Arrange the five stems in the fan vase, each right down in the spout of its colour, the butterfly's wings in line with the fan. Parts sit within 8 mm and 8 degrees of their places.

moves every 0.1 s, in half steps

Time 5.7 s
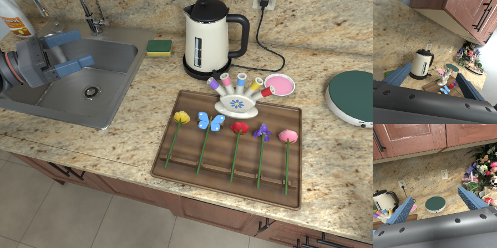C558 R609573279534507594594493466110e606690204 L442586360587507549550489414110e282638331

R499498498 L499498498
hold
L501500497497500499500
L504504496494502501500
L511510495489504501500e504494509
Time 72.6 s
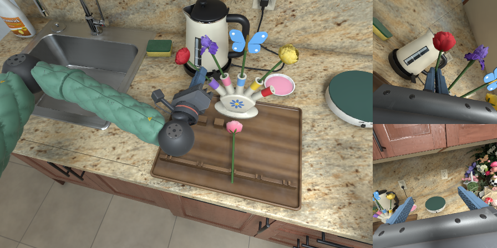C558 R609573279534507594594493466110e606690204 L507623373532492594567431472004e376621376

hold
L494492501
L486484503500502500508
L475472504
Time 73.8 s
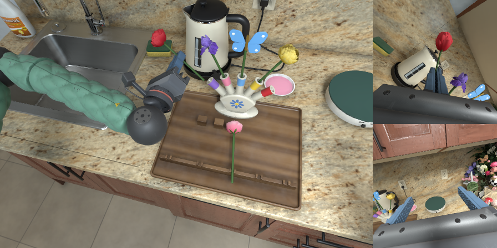C558 R609573279534507594594493466110e606690204 L493608372534494594569434471003e361612374

L507488434507504528500e533460504
L520488432508506534500e544448503
L535490436509506536500
L547492443508506534500
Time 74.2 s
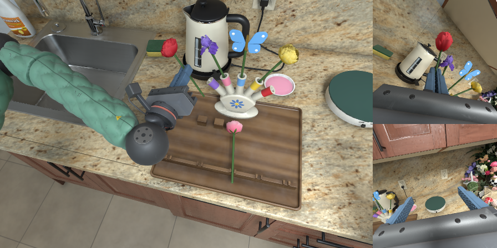C558 R609573279534507594594493466110e606690204 L497606359538496592581453464003e370602375

L557492449508506534500
L565496452508508534500
L571494455507508532500e586454493
L578494459507506532500
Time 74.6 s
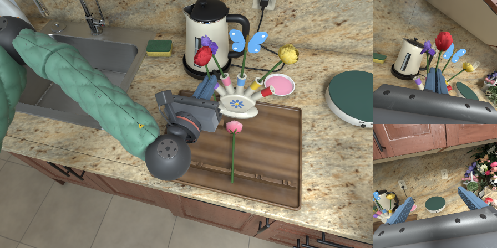C558 R609573279535507594594493466110e606690204 L514605348544500590588480457003e388592374

L582496463508506534500
L588500469508506534500
L588498474507508532500
L587500481507508532500
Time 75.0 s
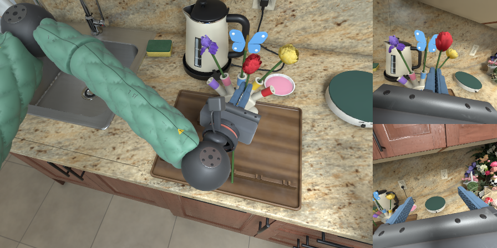C558 R609573279535507594594493466110e606690204 L534606341547506588588505453003e407582369

L587500486508506534500
L585500491508506534500
L586500497508508534500
L581502506506508535500
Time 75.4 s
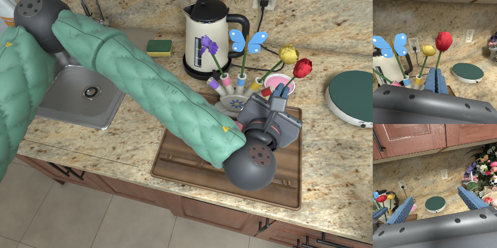C558 R609573279535507594594493466110e606690204 L553607340548513587581531450003e423574363

L576504513508508534500
L567504522507506532500
L563504531508506534500
L549504540508508534500
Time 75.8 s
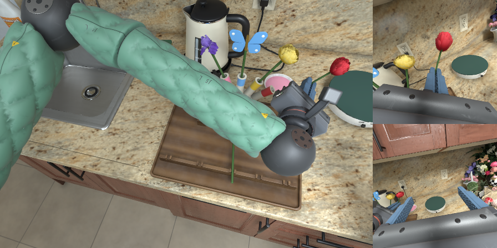C558 R609573279535507594594493466110e606690204 L569609345548520585568554450003e433568357

L539506547508508534500
L524504548505506522500
L513504543502502513500
L501502524
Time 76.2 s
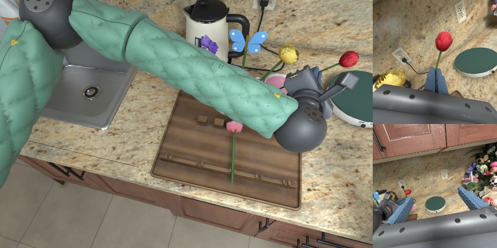C558 R609573279534507594594493466110e606690204 L574610355547524585557565450003e434566355

L497498508501500502500
hold
hold
hold
